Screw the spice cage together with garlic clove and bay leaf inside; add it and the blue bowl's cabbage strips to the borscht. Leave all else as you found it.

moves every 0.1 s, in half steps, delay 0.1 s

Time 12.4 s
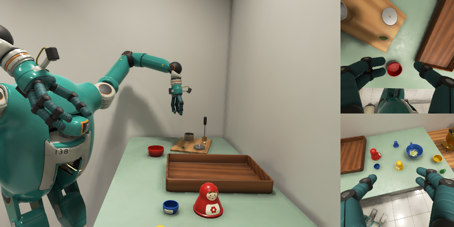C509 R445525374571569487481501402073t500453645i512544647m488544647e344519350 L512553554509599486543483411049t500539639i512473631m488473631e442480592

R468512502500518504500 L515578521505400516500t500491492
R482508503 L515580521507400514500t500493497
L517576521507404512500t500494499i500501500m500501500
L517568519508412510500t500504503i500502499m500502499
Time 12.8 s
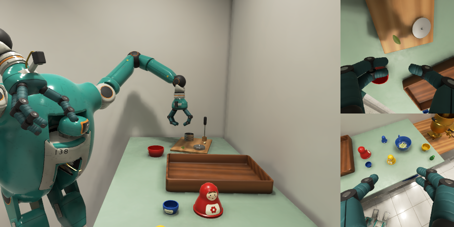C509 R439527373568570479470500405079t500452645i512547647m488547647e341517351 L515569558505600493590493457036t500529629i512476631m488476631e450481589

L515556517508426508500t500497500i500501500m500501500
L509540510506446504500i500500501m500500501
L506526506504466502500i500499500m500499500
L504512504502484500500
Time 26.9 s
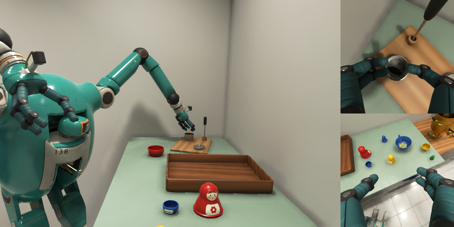C509 R439527373568571479470501405079t500451645i512547647m488547647e341517351 L531581602547584527550500413034t500526630i512475630m488476631e457475578

L490482494e482490503
L496490496e488494503
hold
L500500500
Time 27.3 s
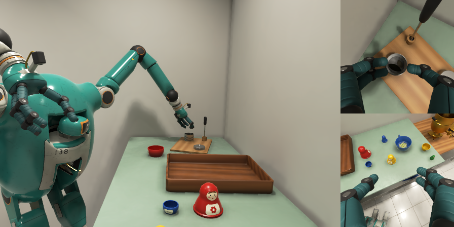C509 R439527373568571479470501405079t500451645i512547647m488547647e341517351 L530578601547584527550500413034t500526630i512475630m488475631e454473578

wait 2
Lt500503503i500497503m500497503
Lt500512511i500484512m500484512
Lt500528517i500466517m500466517
Lt500543513i500458513m500458512
Lt500532506i500471505m500471505
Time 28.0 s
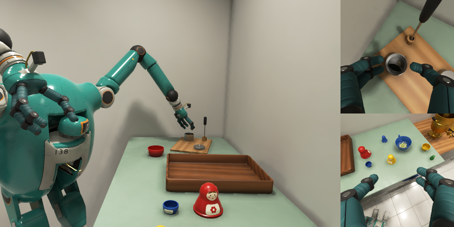C509 R439527373568571479470501405079t500451645i512547647m488547647e341517351 L530578601547584527550500413076t500545644i512452646m488452646e454473578

Lt500520499
Lt500508498i500493499m500493499
hold
Li500496499
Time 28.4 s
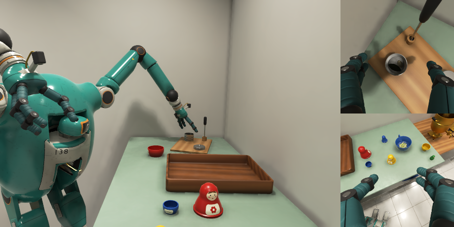C509 R439527373568571479470501405079t500451645i512547647m488547647e341517351 L530578601547584527550500413126t500573646i512428647m488428647e454473578

hold
Le493504512
Le485510525
L500500500500502500500e480516531
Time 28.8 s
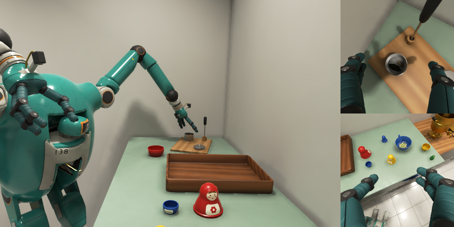C509 R439527373568571479470501405079t500451645i512547647m488547647e341516351 L530578601547584527550500414126t500575646i512426647m488426647e453474581

Le480518531
L502500498e482518531
Le483518529
Le483520527
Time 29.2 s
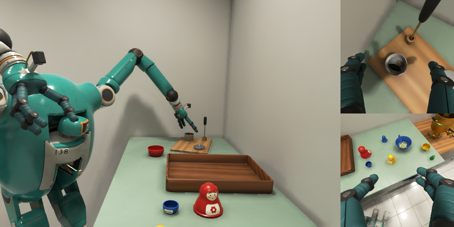C509 R439527373568571479470501405079t500451645i512547647m488547647e341517351 L530578601547584527550500413126t500575646i512426646m488426647e449477586

Le485522525
L502500498e485520525
Le485522523
Le485522521
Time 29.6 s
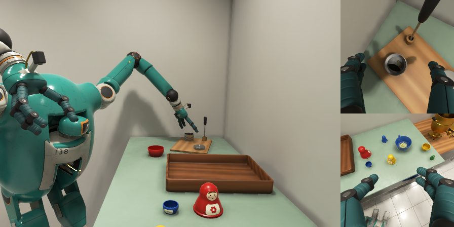C509 R439526373568571479470501405079t500451645i512547647m488547647e341517351 L530578601547584527550500413126t500575646i512426646m488426647e445483593

L500500498e487522521
Le487522521
L500498500502502500500e487522519
Le487524517
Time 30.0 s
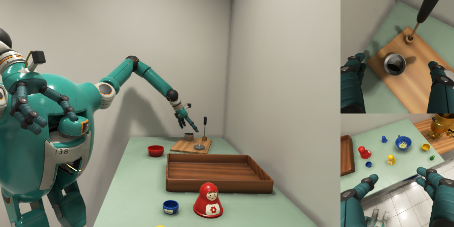C509 R439526373568571479470501405079t500451645i512547647m488547647e341516351 L530578601547584527550500413126t500575646i512426646m488426647e443486597

Le487526517
L502500500e489524515
Le494514510
L500500500
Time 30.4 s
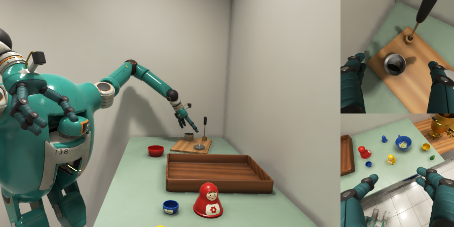C509 R439527373568571479470501405079t500451645i512547647m488547647e341517351 L530578601547584527549500413126t500575646i512426646m488426647e440492600

hold
hold
L500504500t500492500i500509500m500508500
L500508500t500488500i500512500m500512500
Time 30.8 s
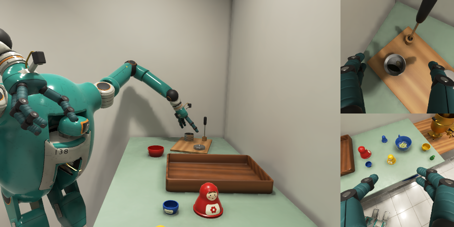C509 R439527373568571479470501405079t500451645i512547647m488547647e341517351 L530578601547584527549500413126t500575646i512426647m488426647e440492601

L498516500t500489500i500512500
L498522500t500491499i500511499m500510499
L498526500t500493500i500511500m500510500
L500526500t500494500i500512500m500511500
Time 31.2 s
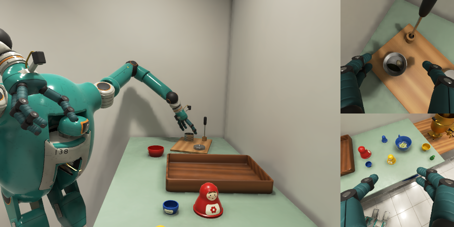C509 R439527373568571479470501405079t500451645i512547647m488547647e341517351 L530582601547584527549500413102t500561646i512442647m488441647e441493601

L500526500t500494500i500512500m500511500
L498528500t500493500i500505500m500511500
L498526502t500493500i500505500m500504500
L498524502t500492500i500504500m500504500
